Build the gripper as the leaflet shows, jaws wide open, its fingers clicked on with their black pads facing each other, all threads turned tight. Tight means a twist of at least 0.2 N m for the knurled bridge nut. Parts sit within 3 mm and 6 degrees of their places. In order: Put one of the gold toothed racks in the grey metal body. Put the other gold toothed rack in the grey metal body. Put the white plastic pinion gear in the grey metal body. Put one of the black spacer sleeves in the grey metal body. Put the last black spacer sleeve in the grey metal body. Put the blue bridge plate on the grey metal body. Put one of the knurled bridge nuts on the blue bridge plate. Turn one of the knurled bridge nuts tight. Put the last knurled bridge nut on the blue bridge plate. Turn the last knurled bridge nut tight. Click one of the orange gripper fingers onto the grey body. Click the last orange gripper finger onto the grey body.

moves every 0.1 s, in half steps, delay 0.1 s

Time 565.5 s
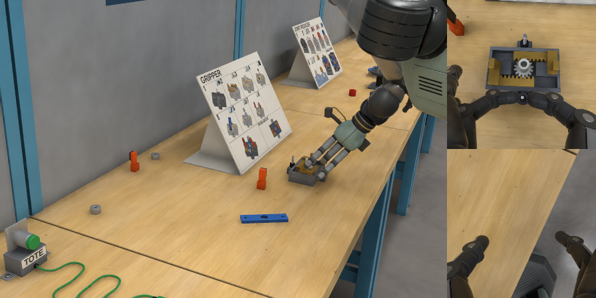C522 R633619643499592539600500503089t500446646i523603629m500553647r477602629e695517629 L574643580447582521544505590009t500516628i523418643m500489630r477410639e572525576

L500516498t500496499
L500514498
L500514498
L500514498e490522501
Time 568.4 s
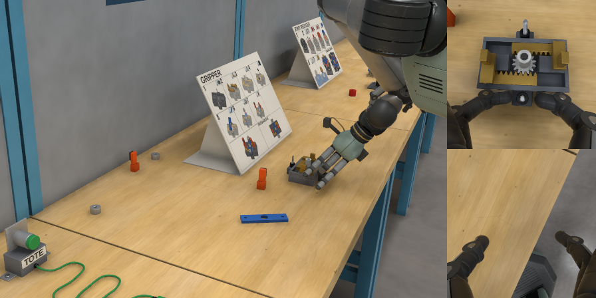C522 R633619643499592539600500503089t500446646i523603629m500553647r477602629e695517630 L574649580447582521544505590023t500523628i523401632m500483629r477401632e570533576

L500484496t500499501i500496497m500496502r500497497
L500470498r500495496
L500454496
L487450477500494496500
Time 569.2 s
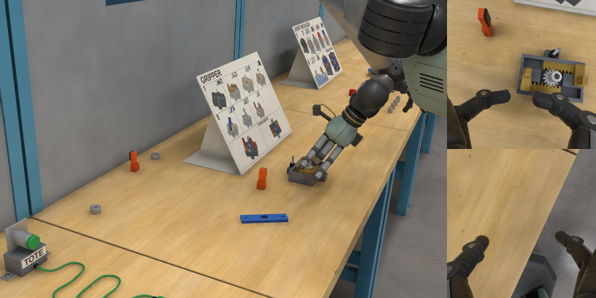C522 R633619643499592539600500503089t500446646i523603629m500553647r477602629e694517630 L563637565455588515530499595025t500522629i523399630m500479631r477397629e551519571

L423506387498468476500e362492435
L427506393495470478500
L428506397493470482500
L436508404495472484500e360502371
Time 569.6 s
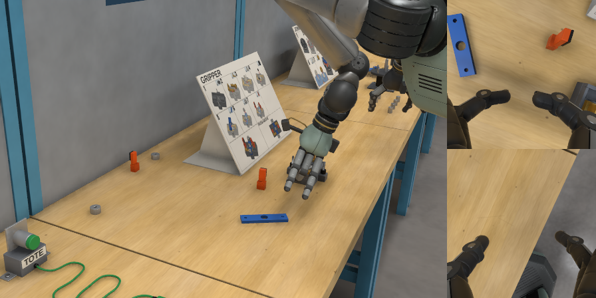C522 R633619643499592539600500503089t500446646i523603629m500553647r477602629e695516629 L549638545467594505510498600025t500522629i523399630m500479631r477397629e528518560

L445508416495476486500e369518349
L451508425495478488500e381530326
L460510437495482490500e412532334
L473516452497486492500e448538374
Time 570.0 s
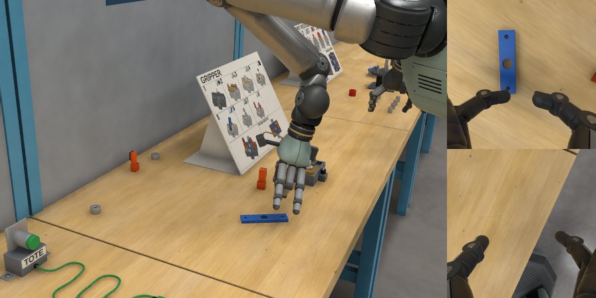C522 R633619642499592539600500503089t500446646i523603629m500553647r477602629e695517629 L537640528477597497492501600025t500522629i523398630m500479631r477397629e500522528

L484518471498492496500e473532420
L495510488498496500500e490522467
L500500498e498508494
hold
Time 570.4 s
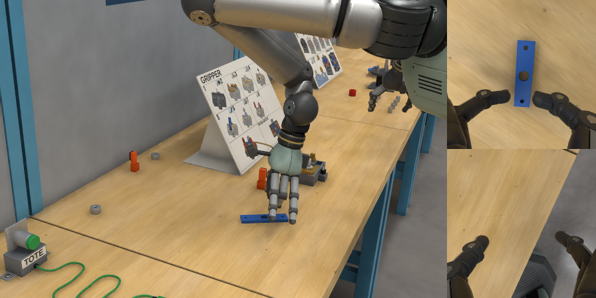C522 R633619643499592539600500503089t500446646i523603629m500553647r477602629e695517629 L534643523480598494487503599025t500522629i523399630m500479631r477397629e493528509

hold
hold
hold
L504500498
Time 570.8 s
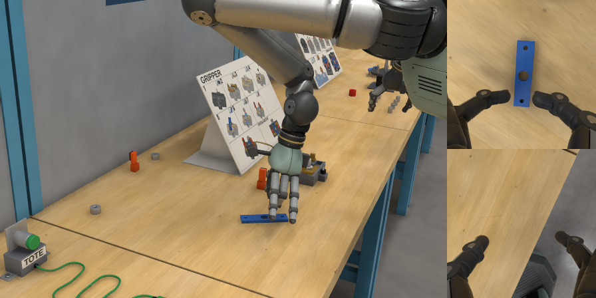C522 R633619642499592539600500503089t500446646i523603629m500553647r477602629e695517629 L534643523480598494487503599025t500522629i523399630m500479631r477397629e493528509

hold
hold
hold
L502498498
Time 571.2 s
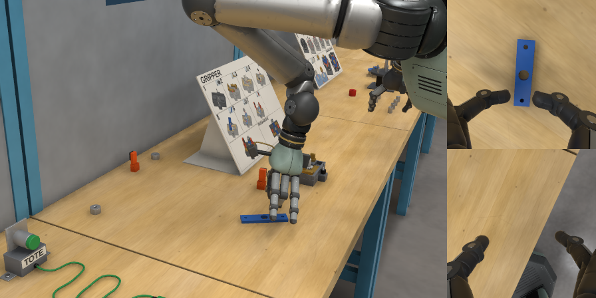C522 R633619642499592539600500503089t500446646i523603629m500553647r477602629e695517629 L534643523480598494487503599025t500522629i523399630m500479631r477397629e493528509

hold
Lt500504500m500496500
Lt500508501m500493500
hold
Lt500505500
hold
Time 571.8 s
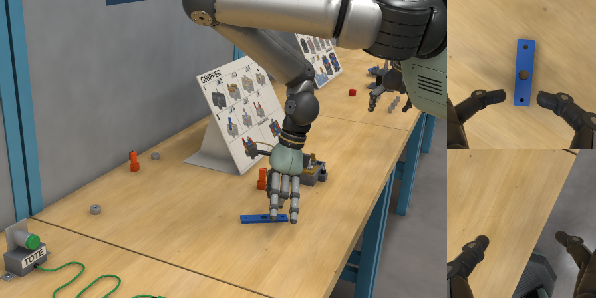C522 R633619643499592539600500503089t500446646i523603629m500553647r477602629e695517629 L534643523480598494487503599038t500529629i523399630m500473631r477397629e493528510

hold
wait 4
L502514498e498518496
L502532498e495542490
L502540498500498500500e495550488
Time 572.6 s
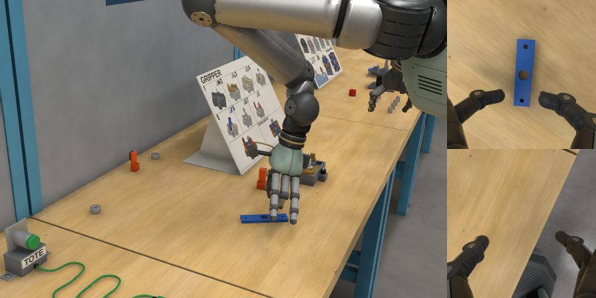C522 R633619643499592539600500503089t500446646i523603629m500553647r477602629e695517629 L534644523479598494487503599040t500530629i523398630m500472631r477397629e493530509

L502538498e497548484
L502532500e497542482
L502528498e499536482
L502518498e499524486
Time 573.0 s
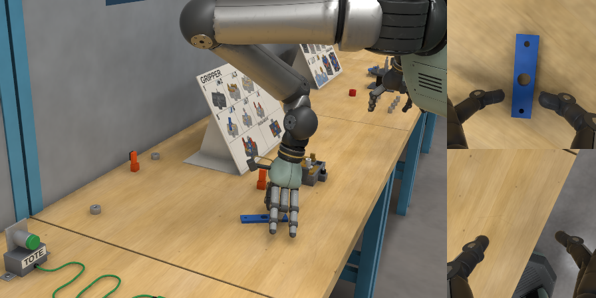C522 R633619643499592539600500503089t500446646i523603629m500553647r477602629e695516630 L534653523480598493486504599040t500530629i523398630m500472631r477397629e492540506

Le499510492
hold
hold
hold
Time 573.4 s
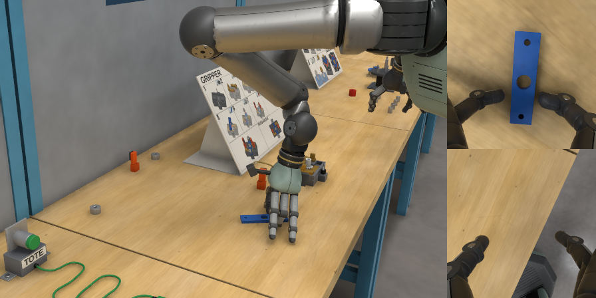C522 R633619643499592539600500503089t500446646i523603629m500553647r477602629e695517630 L534655523480598494486503599039t500529628i523398630m500472631r477397629e492543504

Le499510490
Le498522476
Lt500501502e498528470
L504502498e500532470
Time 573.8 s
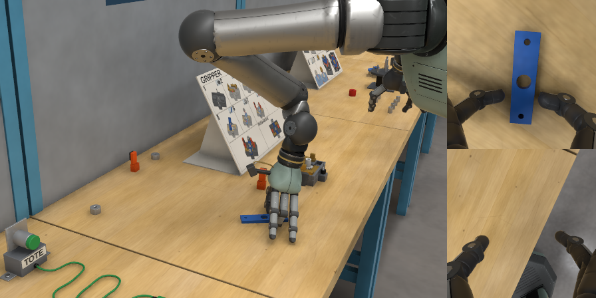C522 R633619643499592539600500503089t500446646i523603629m500553647r477602629e695516630 L534655523480598494485503599039t500529628i523398630m500472631r477397629e492547499

L504502498500500500500e502532472
Le502530474
Le503528480
hold
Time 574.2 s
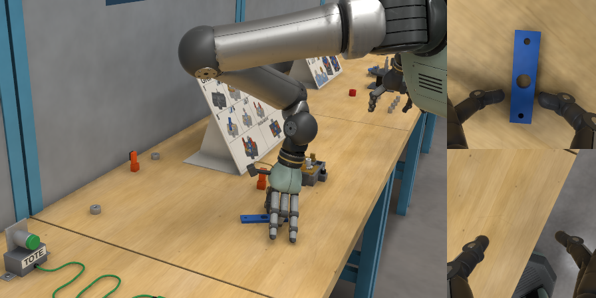C522 R633619642499592539600500503089t500446646i523603629m500553647r477602629e695517630 L534655523480598494485503599039t500529629i523398630m500472631r477397629e492552494

hold
L502502498t500500502m500501500
L502500498498498498500t500496501m500504500e500494506
Lm500505500e497490508
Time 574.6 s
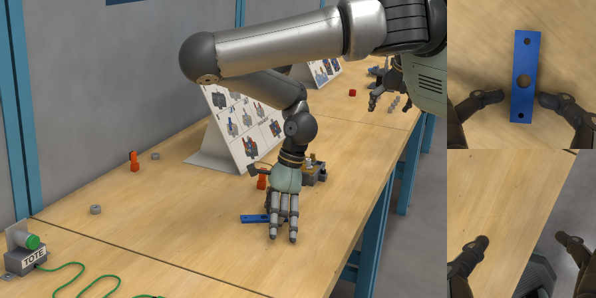C522 R633619643499592539600500503089t500446646i523603629m500553647r477602629e695517630 L534655523480598494485503599038t500529629i523398630m500473631r477397629e492553493

Lt500496500m500505500
Lt500497500m500505500
Lt500497500m500505500
Lt500497500m500505500
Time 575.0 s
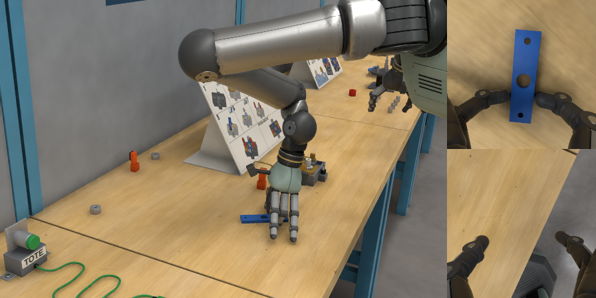C522 R633619643499592539600500503089t500446646i523603629m500553647r477602629e695517630 L534655523481598494484503599029t500525629i523398630m500479631r477397629e492552494

Lt500497500m500505500
Lt500497500m500501500
Lt500497498i500501500m500508496r500502502
Lt500491496i500503502m500516491r500505504
L500500498t500487493i500506505m500522486r500506505
L500494498i500506504m500520488r500506505
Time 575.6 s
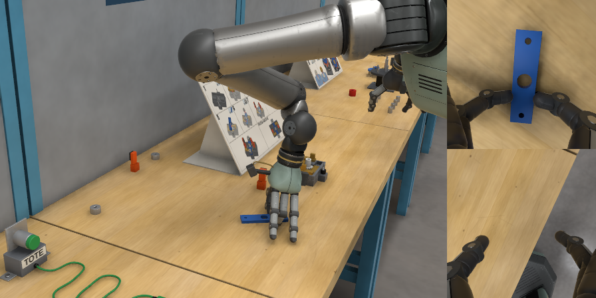C522 R633619643499592539600500503089t500446646i523603629m500553647r477602629e695517630 L534655523481598493484504599022t500523628i523402633m500483630r477399631e492552494

L500488500t500486493i500505503m500522487r500506505e497488508
L502472500t500489495i500504502m500517491r500506505e495474514
L502454500t500493497i500502501m500512495r500507505e495458518
L504426500i500499499m500510496r500506504e493436522
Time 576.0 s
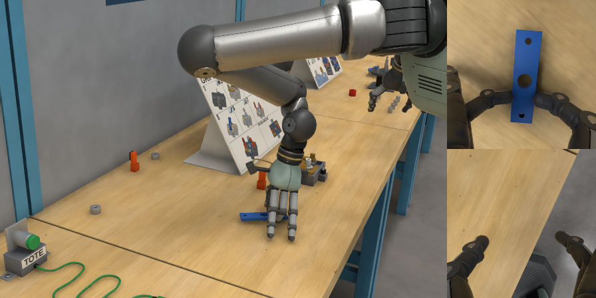C522 R633619643499592539600500503089t500446646i523603629m500553647r477602629e695517630 L534651523481598493485504599022t500523629i523414642m500483630r477406637e491547495

L504424502t500492496m500513494e495448512
L502456502t500490495i500495497m500515492r500504502e498482500
Lt500489495m500517490r500504502
Lt500488493m500519488r500504502
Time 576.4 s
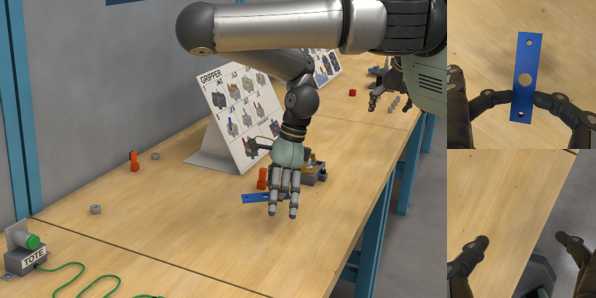C522 R633619642499592539600500503089t500446646i523603629m500553647r477602629e695517630 L534639523481598494485504599022t500523629i523415643m500483631r477413641e491541496

Lt500486493m500521487r500505502
Lt500486492m500522486r500505502
L502498498r500505502
L509494509500504502500r500504502
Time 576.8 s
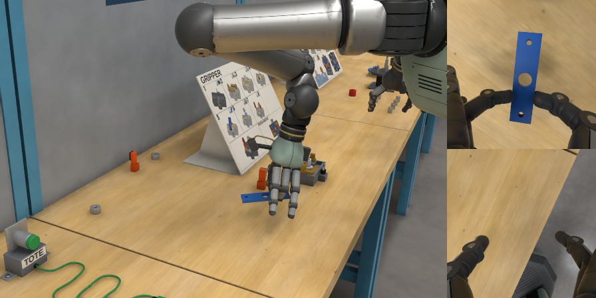C522 R633619643499592539600500503089t500446646i523603629m500553647r477602629e695517630 L534639523481598493485504599021t500522629i523411640m500483631r477419643e491541496

L520490529500508502500e508482571
L536484558500516502500e522456626
Re498500500 L549480585500522504500e546430667
L558478598500526504500e573424673
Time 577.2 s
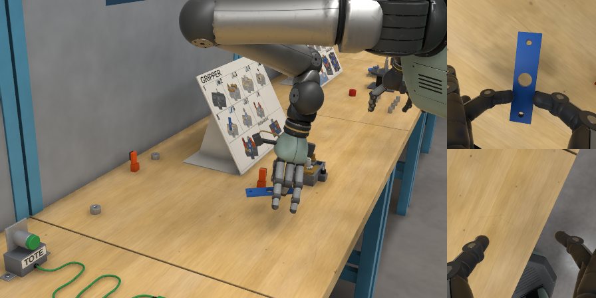C522 R633619642499592539600500503089t500446646i523603629m500553647r477602629e694516630 L539637532479598495494504600021t500522629i523411640m500483631r477422645e496533521

L562478600500528506500e586428654
L562484600500528506500e592442628
L562492598498528504500t500487493m500520488e586470598
L562496600498530504500t500491495i500501500m500515492r500502501e583490581
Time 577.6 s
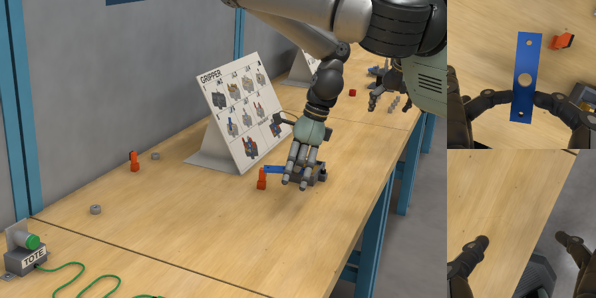C522 R633619643499592539600500503089t500446646i523603629m500553647r477602629e695516630 L552634554474597499514505599021t500522629i523411640m500483631r477422645e515521550

L562498602500528504500t500494497m500511495e590480574
L556502596500524504500r500501500e592480564
L551506585500522506500t500492496i500497498m500513493
L538512563500516504500t500490495m500515491r500499499
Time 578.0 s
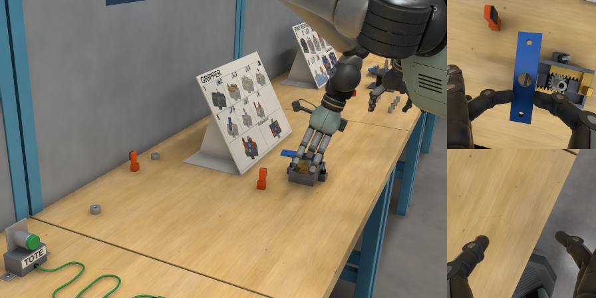C522 R633619643499592539600500503089t500446646i523603629m500553647r477602629e694516629 L565634575471596503533507594021t500523629i523417643m500483631r477424646e534518564

L520518533500510502500m500516490
L505518510t500489494m500517489
Lt500493496i500497498m500512493r500500501
Lm500511494
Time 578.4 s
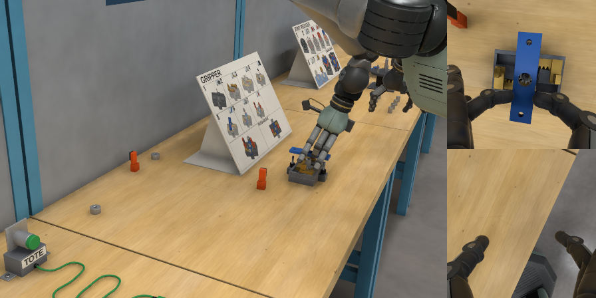C522 R633619643499592539600500503089t500446646i523603629m500553647r477602629e694516629 L570638582470595504539509592021t500522629i523415643m500483631r477423645e538521566

L500498496i500497498
Lr500500499
L502502498
L502506502498500502500
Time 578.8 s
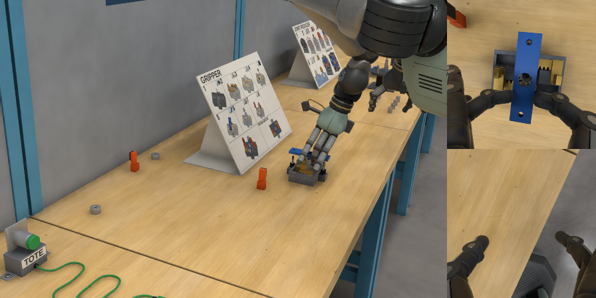C522 R633619643499592539600500503089t500446646i523603629m500553647r477602629e695516629 L570638582470595504539508592021t500523629i523415643m500483631r477424646e538521567

L500508502496500504500
L500508500
L500508496
L498508496
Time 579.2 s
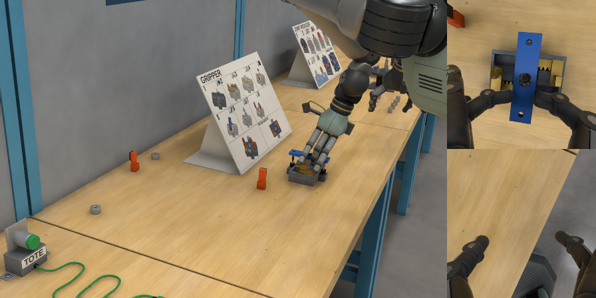C522 R633619643499592539600500503089t500446646i523603629m500553647r477602629e695516629 L570640583468595502539511592021t500523629i523415643m500483631r477423645e540523568

L498510498
L498514498i500496497m500512494
L498518498t500492497m500515493
L500524496t500491496m500517492
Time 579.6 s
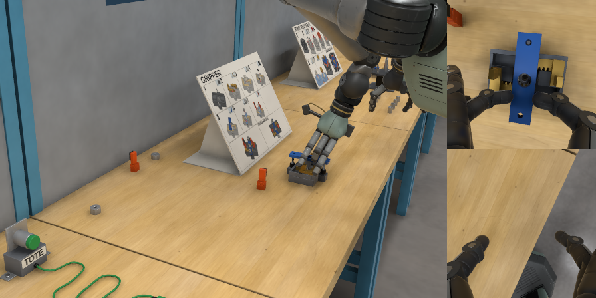C522 R633619642499592539600500503089t500446646i523603629m500553647r477602629e695516629 L570641583468595502539511592022t500522628i523415643m500482630r477423645e541524568

L500528496t500489496m500520491
L500528498t500489495m500521489
L500522498t500488495m500523488
Lm500523489
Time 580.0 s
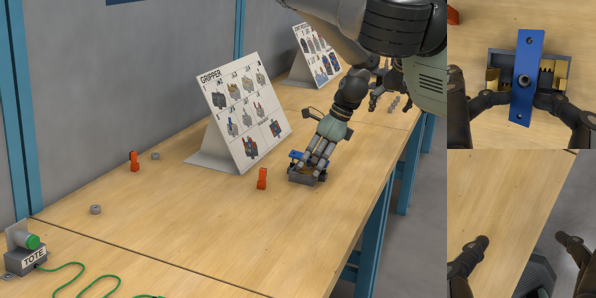C522 R633619643499592539600500503089t500446646i523603629m500553647r477602629e694516630 L570644583468595502538511592022t500521626i523416643m500482628r477423645e541526568

hold
hold
L500514496
L500508496
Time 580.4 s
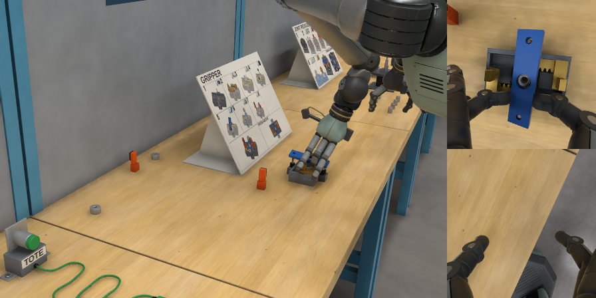C522 R633619642499592539600500503089t500446646i523603629m500553647r477602629e694516630 L570644583468595502538511592022t500521625i523416643m500481628r477423645e541526568

L500498496
L500490496
L500482496
L500474498
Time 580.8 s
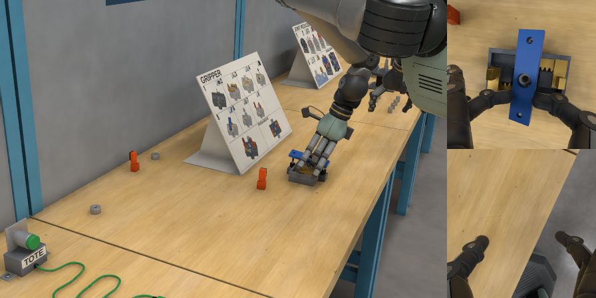C522 R633619643499592539600500503089t500446646i523603629m500553647r477602629e695516629 L570643583469595502538511592020t500521627i523416643m500483631r477423645e540525568

L500476498t500488494m500523485
L500484496t500492497i500496497m500519487r500501501
Lt500496500m500514491r500502501
Lm500515490r500501501
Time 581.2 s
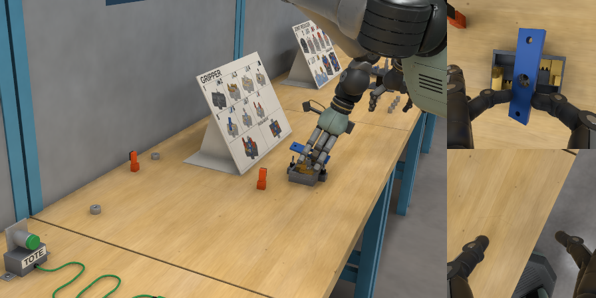C522 R633619643499592539600500503089t500446646i523603629m500553647r477602629e695516629 L570638583468595502539511592019t500520626i523417643m500482632r477423645e540522567

L500498498t500494499m500517488
Lt500492497m500519486r500499500
L500498498500500498500t500490495m500522484
L498502498493496484500t500488495m500524483
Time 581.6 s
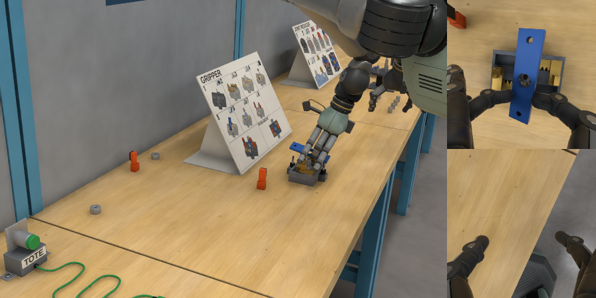C522 R633619643499592539600500503089t500446646i523603629m500553647r477602629e695516629 L570638583469595502539511592020t500520627i523417644m500483632r477423645e540522567

L496504498490492471500m500524482
L494504498493494478500
Lt500489496
hold
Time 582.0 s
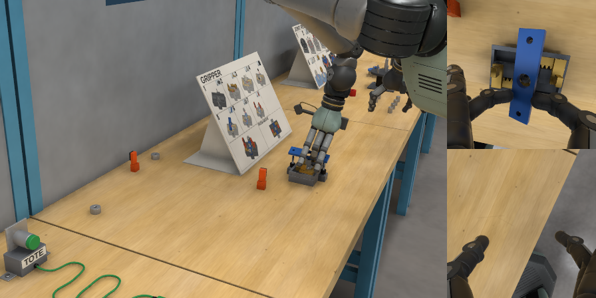C522 R633619643499592539600500503089t500446646i523603629m500553647r477602629e695516629 L569639583483598496537510592019t500520627i523417644m500483632r477423645e530523562

hold
L502498498500500500500
hold
hold
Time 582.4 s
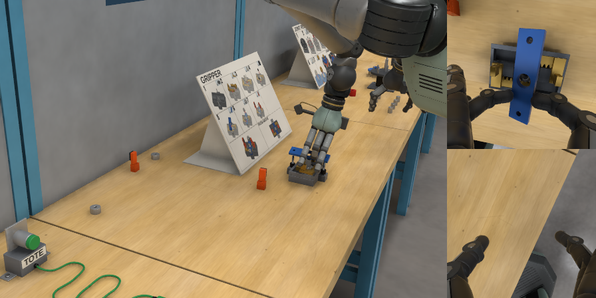C522 R633619643499592539600500503089t500446646i523603629m500553647r477602629e695516629 L570639583483598496537510592019t500520627i523417644m500483632r477423645e530523562

L500502498498500500500
L502504498
L502506498
L500508498
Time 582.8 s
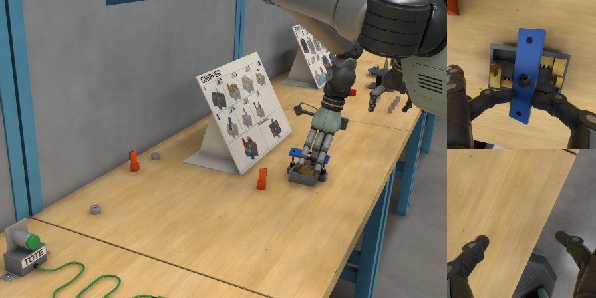C522 R633619643499592539600500503089t500446646i523603629m500553647r477602629e695516629 L570640583483598495537511592019t500520627i523417644m500483632r477423645e530523562

L500510498
L500510498
L500516498
L500522498e504512504
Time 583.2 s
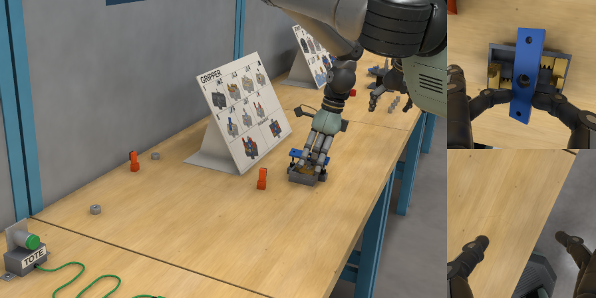C522 R633619642499592539600500503089t500446646i523603629m500553647r477602629e695516630 L570641583482598495537511592020t500520626i523417644m500482631r477423645e531525563

L498526498t500489496m500524486e504514504
L498530496
L498536496
L498538494
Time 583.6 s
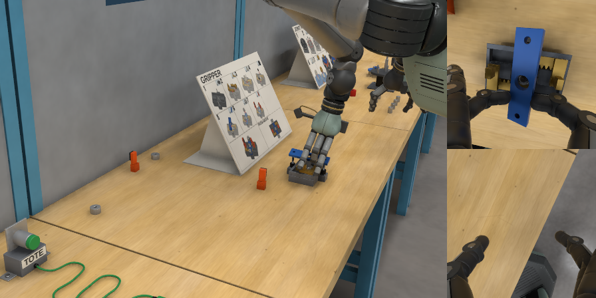C522 R633619642499592539600500503089t500446646i523603629m500553647r477602629e694516630 L570642584482598495537511592021t500518623i523417644m500479627r477423645e532525563

Lt500491500m500525490
hold
hold
L498526494
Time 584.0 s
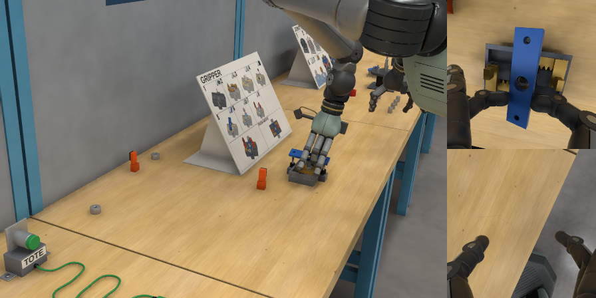C522 R633619642499592539600500503089t500446646i523603629m500553647r477602629e694516630 L570643584482598495537511592022t500518622i523417644m500479625r477423645e532525563

L498520494
L498512494
L500502494
L500494494
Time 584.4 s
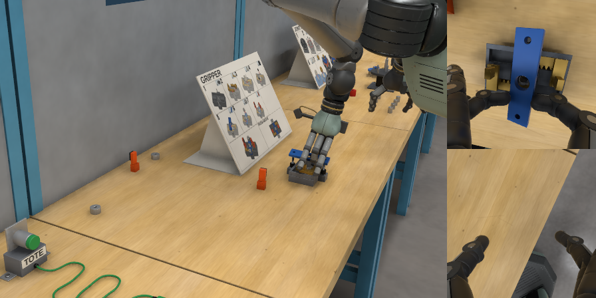C522 R633619643499592539600500503089t500446646i523603629m500553647r477602629e694516630 L570642584483598495537511592021t500519625i523417644m500480628r477423645e531525563

L500488496
L498486496t500490496m500525485
L500484496
hold
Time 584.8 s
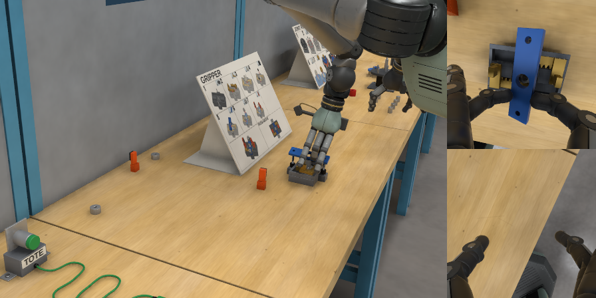C522 R633619643499592539600500503089t500446646i523603629m500553647r477602629e695516629 L570640583483598495537511592019t500519626i523417644m500482632r477423645e531523562

hold
hold
hold
Lt500491497m500525482
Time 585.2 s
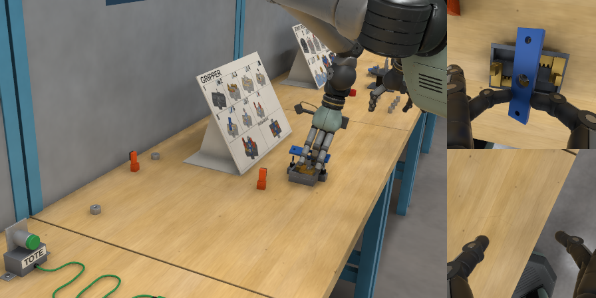C522 R633619643499592539600500503089t500446646i523603629m500553647r477602629e695516629 L570639583483598495537511592019t500519626i523417644m500482632r477423645e531522562

hold
L498498496
hold
hold
L498500498
